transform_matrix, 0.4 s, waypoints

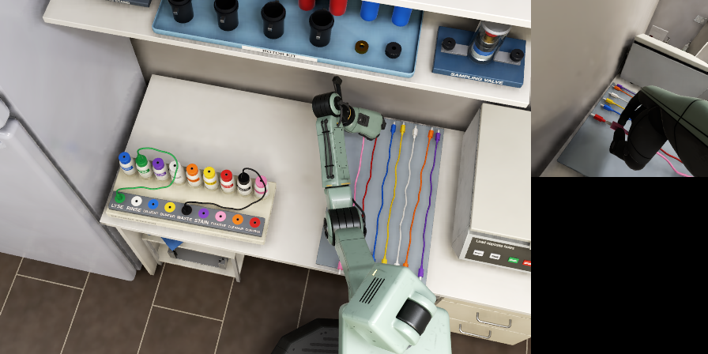R 771 -24 830, 26 -5 -97, -17 -99 1, 0, tips 23 43 127, 24 69 131, 8 54 75, -13 52 67. Base. Camera -177 210 2530, 41 4 -91, 6 -100 -2
matrix: 0.951 -0.171 0.256 0.771 -0.163 -0.985 -0.051 -0.024 0.261 0.007 -0.965 0.830; gripper: 0.000; thumb: 0.023 0.043 0.127; index: 0.024 0.069 0.131; middle: 0.008 0.054 0.075; ring: -0.013 0.052 0.067
base: 0.000 0.000 0.000

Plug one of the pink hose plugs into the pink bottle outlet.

matrix: 0.949 0.252 0.187 0.675 0.275 -0.955 -0.109 -0.029 0.151 0.155 -0.976 0.847; gripper: 0.001; thumb: 0.025 0.065 0.114; index: 0.029 0.045 0.114; middle: 0.008 0.053 0.076
